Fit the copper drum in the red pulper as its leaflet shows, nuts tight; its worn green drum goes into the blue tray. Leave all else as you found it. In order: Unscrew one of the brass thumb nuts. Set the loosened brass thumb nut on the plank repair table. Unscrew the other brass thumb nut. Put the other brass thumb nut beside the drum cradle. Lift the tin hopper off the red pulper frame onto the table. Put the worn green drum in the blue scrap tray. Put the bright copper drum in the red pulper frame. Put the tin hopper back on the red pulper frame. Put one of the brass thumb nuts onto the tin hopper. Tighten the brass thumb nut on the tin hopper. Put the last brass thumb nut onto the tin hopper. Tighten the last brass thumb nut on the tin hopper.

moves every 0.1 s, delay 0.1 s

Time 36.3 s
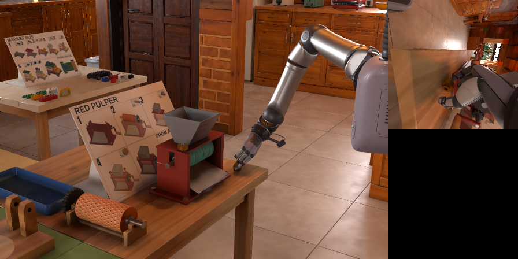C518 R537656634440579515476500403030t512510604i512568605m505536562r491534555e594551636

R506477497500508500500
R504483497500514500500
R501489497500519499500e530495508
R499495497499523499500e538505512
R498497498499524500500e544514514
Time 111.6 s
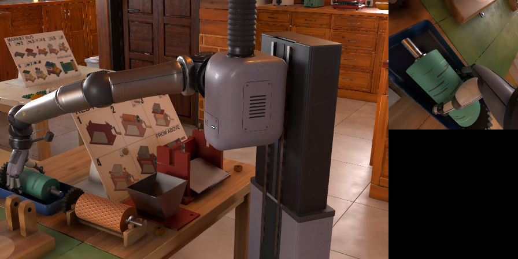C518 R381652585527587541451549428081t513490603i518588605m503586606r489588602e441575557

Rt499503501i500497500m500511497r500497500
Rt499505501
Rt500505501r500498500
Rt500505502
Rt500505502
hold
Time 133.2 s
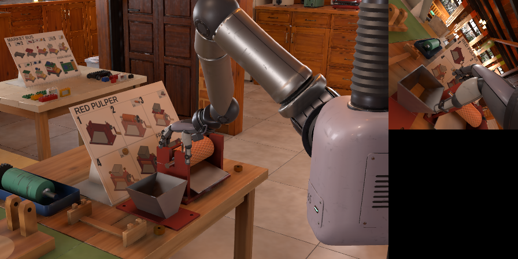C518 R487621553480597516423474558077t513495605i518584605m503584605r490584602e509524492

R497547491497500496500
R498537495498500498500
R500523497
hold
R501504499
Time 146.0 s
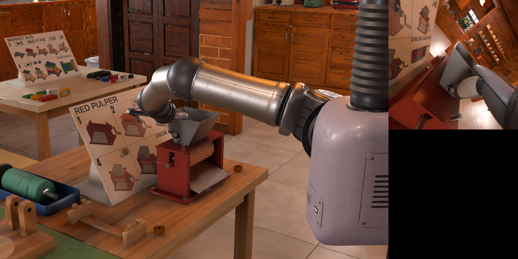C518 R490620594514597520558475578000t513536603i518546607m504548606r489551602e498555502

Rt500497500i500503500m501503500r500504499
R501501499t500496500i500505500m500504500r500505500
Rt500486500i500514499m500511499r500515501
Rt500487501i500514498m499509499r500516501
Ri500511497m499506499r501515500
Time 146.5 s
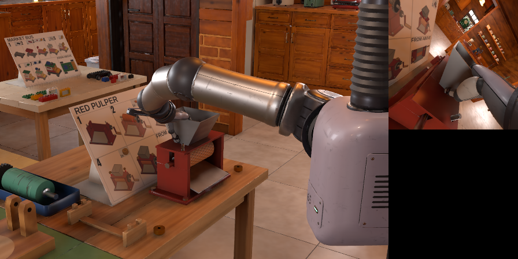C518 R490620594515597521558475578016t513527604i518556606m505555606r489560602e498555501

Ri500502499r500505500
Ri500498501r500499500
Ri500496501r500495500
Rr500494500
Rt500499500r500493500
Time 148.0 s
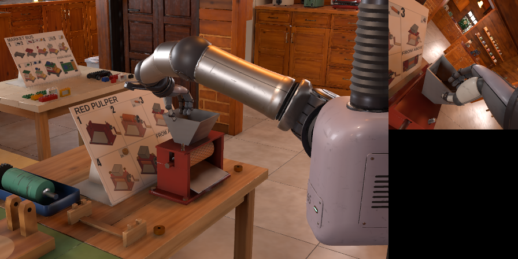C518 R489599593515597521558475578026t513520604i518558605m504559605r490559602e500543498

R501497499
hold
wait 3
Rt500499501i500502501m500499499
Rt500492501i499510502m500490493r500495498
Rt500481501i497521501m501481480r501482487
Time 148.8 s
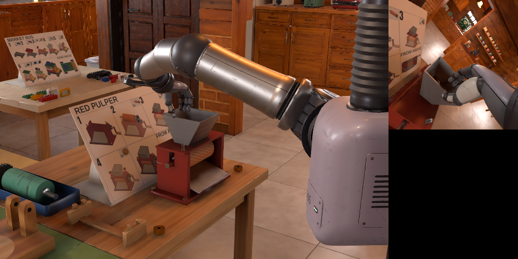C518 R489598593515597521558475578027t513520605i518560606m504558605r490559602e500543498

Rt500474499i495526498m501481468r502474469
Rt500476498i496521497m502489468r501481461
Rm501496480r501492468
Rm500498491r501499485
Rm500499494r501499495
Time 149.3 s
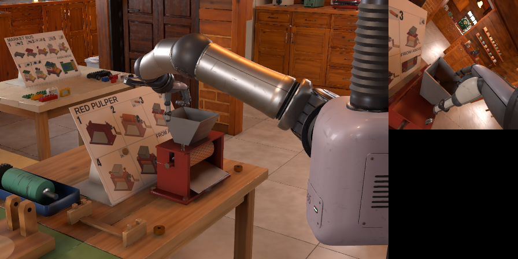C518 R489598593515597521558475578060t513491604i513588604m505537567r491533560e500543498

Rr500501497
Rt500502500i500499500r500501497
R499496490499498500500t500514501i500491501
R496493476497496499500t500516501i500486501
R492491458495494498500t500515501i500485501
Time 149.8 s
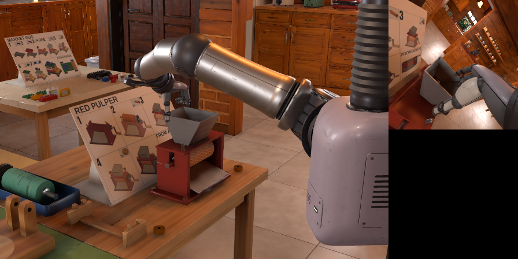C518 R489598592515597520557475578051t513497604i513583605m505537562r492534555e500541496

R489492443494493497500t500511500i500487500
R487495433494492497500t500515499i500485500m500500499r500500499e501475451
R486497429494492497500t500504500i500497500m501500500r499500500
R486498428494492497500t501512499i501488499
R486499427494493497500t500496500i500503500m500500501r500500501
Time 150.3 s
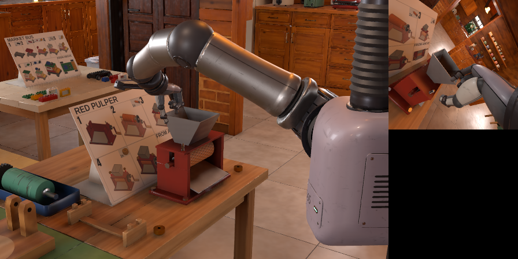C518 R483596569516598515548479585025t513514604i513566605m505537562r491534555e500532477

R486502427494493496500
R487508428494493496500
R488521436494493496500
R490538446495494497500
R493554459496495497500
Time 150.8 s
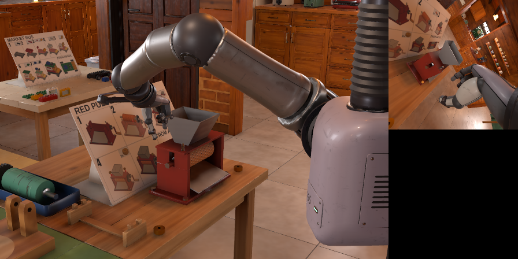C518 R478600541520598509538484591029t512511604i513567605m505537563r492534556e502530459

R495564469496496498500
R497569479
R499570486498498499500
R500567492
R500562494499498500500
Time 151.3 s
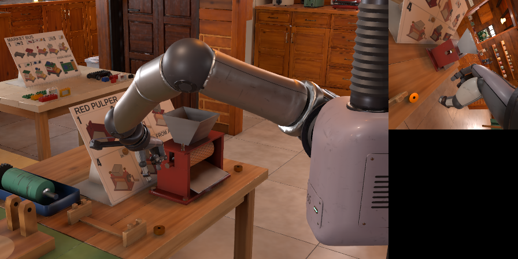C518 R476625531522597506534487593029t512511604i513568605m505537563r492534556e496544457

R501552496499499500500
R501542497499499500500
R501529498
hold
hold
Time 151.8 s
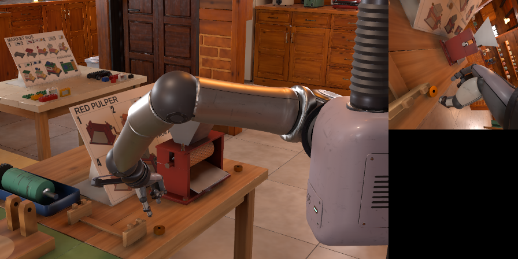C518 R476644530523597505532487594029t512511604i513568605m505537563r492534556e493555459

hold
hold
R501501499
R503510500
R504520501
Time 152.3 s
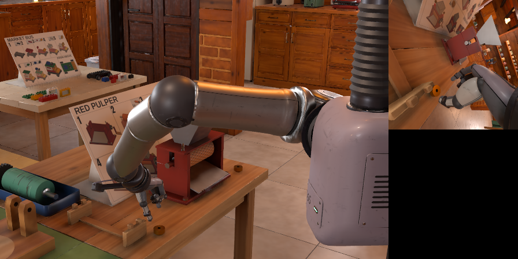C518 R476645530522597505532488594029t512511604i513568605m505537563r492534556e493556459

R506527501
R507529501
R506527501
R506522500
R504515500
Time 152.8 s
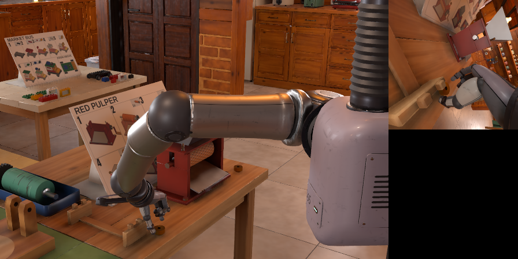C518 R478656531522597505532488594029t512511604i513568605m505537563r492534556e492564461

hold
hold
hold
hold
Rt500506500i499495500
hold
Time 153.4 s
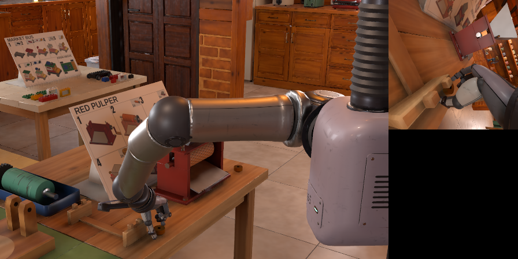C518 R478658531522597505532488594029t512511604i513567605m505537563r492534556e491565461

Ri500495500
Rt501505500i501495500
Ri500495500
Rt501504500i500495500
Rt501504500i500495500
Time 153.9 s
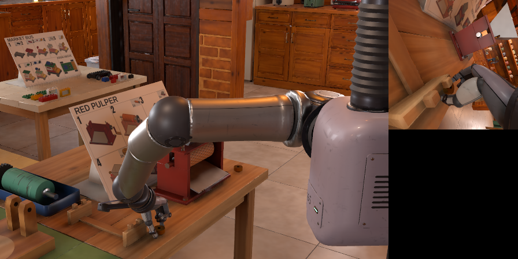C518 R478658531522597505532488594019t512516604i513559605m505537563r492534556e491565461

Ri500495500
Rt501504500i500499500
Rt501504500i500501500
Ri501495499m500500499r500500499
Rt501511498i501486497m500500497r500500498
Rt502518495i503480493
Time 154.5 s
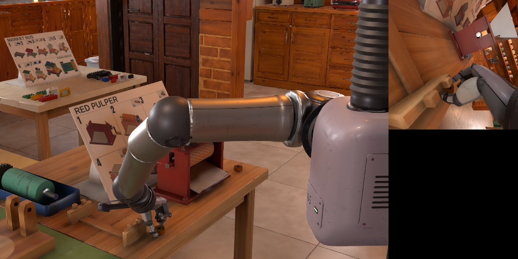C518 R478658531522597505532488594016t512519604i513557605m505537562r492534555e491565461

Rt502520494i503481493m500500497r500500497
Rt502521494i503481493m500500497
Rr500500498
Rm500500497r500500498
Rt503520494r500500498
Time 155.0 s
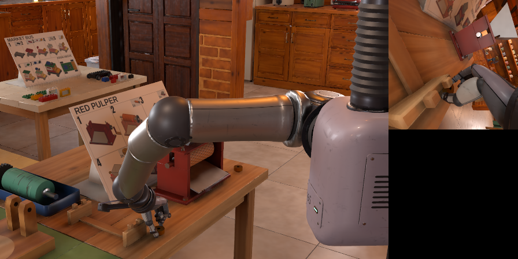C518 R478658531522597505532488594014t512519604i513554605m505537558r492534552e491565461

hold
Rm500500498r500500498
hold
R501494500t502511497i502489497m500500498r500501498
R501483500t502513497i502488497m500501498r500501498
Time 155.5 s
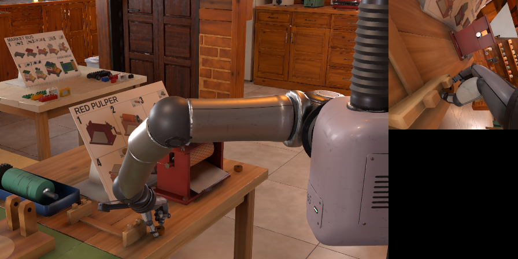C518 R478658531522597505532488594014t513519604i513554605m505537554r492534549e491565461

R501468500t501512497i502490497
R501454500500499501500t500510498i501491498r500501499
R501443500500498500500e509454493
R502435502500497500500r500501499
R502431504500497500500t500512498i502488497
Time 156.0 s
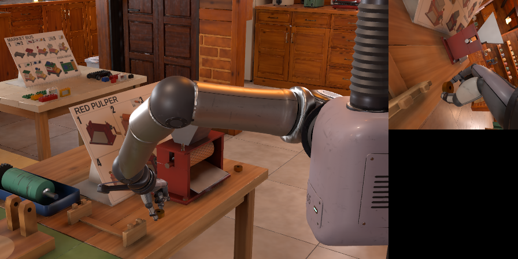C518 R478641531522597505531488594015t513519604i512555606m505538553r492536547e494551458

R503430508500496500500t500514497i502486496
R505431513500495500500t500516496i502484495
R507433520500493500500t501518495i503483494
R510443531500490500500t501520494i503481493
R513458544500488500500i504480493
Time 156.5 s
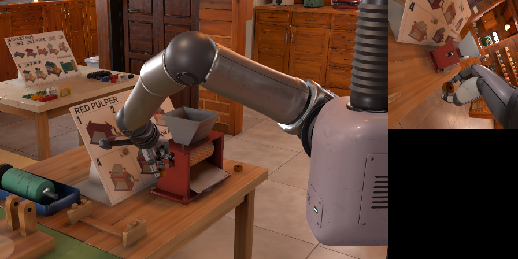C518 R480615537521598507523488597014t512520604i513555605m505538553r492536547e501533458

R517475556501486499500
R518487563501484499500
R519494565501483500500
R519497565500483500500
R518499561501484500500t504520494
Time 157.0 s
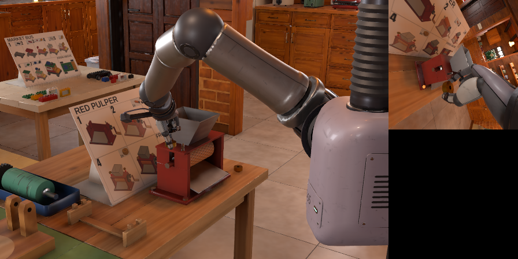C518 R486609561520597511502488599014t510520604i516555606m505538553r492536547e503527475

R516501556501485500500
R514504546501486501500
R511508536501487501500t505520494i500480492
R508508524500489501500
R504506513t505517496i500483494
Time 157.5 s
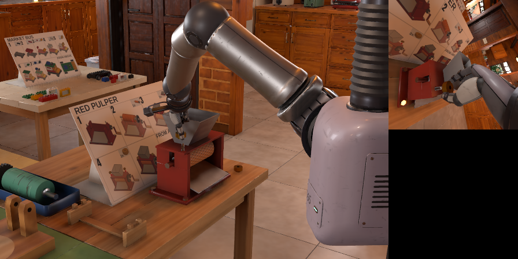C518 R492611579517597515484488598014t513520604i514555606m505538553r492536547e507527492

Rt502511498i500489497
R501500500501499500500t501509498i501492498
Rt499510498
R501499499
hold
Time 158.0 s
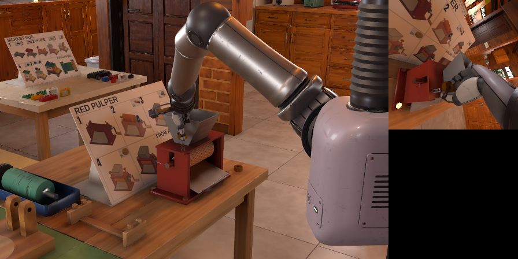C518 R492612581516597516481488597015t515519605i513555606m505538553r492536547e507527494

R501500499
R502502499
R502504499
R502506499
R502507499t498510498
